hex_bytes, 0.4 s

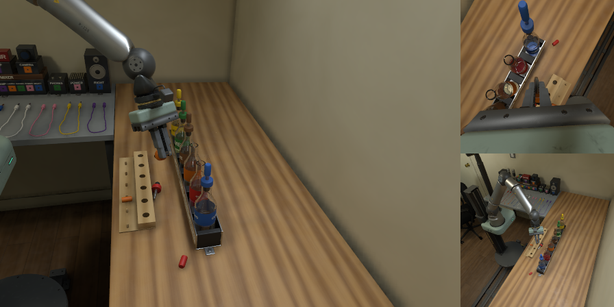R -131 455 705, 30 92 -26, -66 0 -75, 8. Base. Camera 655, 5 53 85, 100 -9 0

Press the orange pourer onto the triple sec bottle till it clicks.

86E65D6B1AB59F32F0FF3800800800
